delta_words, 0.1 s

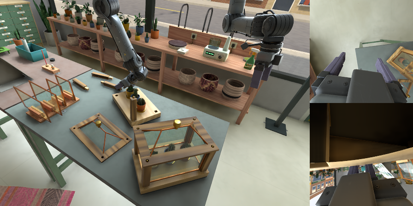R -189 579 899, -69 64 33, -43 0 -90, 23. L 457 310 589, 11 99 -12, -74 0 -67, 94. Base. Camera 607, 5 61 79, 100 -8 0

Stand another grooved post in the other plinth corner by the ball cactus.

R right 1 up 8 near 1 tipaway 0 close 23 L right 0 B500500500
